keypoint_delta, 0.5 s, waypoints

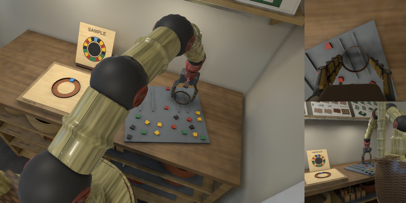R 266 843 759, 0 100 1, 95 0 -31, 95. Base. Camera 1768, 9 76 64, 99 -11 0

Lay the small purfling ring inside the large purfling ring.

R450473500503500497495500500
